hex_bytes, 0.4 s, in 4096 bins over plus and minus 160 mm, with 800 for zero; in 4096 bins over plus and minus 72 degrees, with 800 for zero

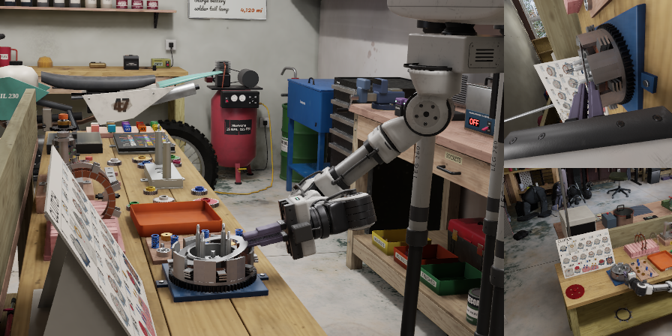R 6 429 1310, -95 21 -24, 20 98 4, 4. Base. Camera 511, 1 22 98, 100 -2 0

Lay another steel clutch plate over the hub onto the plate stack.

8047FD7BC800800800EF7800800800
